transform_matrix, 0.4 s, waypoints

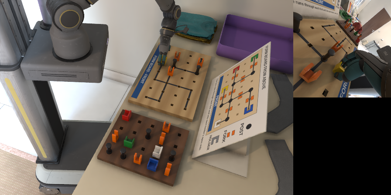R 425 130 799, 0 0 -100, -32 -95 0, 21, tips 12 22 104, 18 56 105, 4 56 105. Base. Camera 304 -762 1573, 4 65 -76, 100 0 6
matrix: 0.946 -0.325 0.001 0.425 -0.325 -0.946 -0.002 0.130 0.001 0.002 -1.000 0.799; gripper: 0.021; thumb: 0.012 0.022 0.104; index: 0.018 0.056 0.105; middle: 0.004 0.056 0.105
base: 0.000 0.000 0.000

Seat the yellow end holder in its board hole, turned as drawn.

matrix: 0.943 -0.334 0.002 0.425 -0.334 -0.943 0.004 0.130 0.001 -0.004 -1.000 0.793; gripper: 0.007; thumb: 0.013 0.029 0.102; index: 0.018 0.052 0.104; middle: 0.004 0.054 0.104
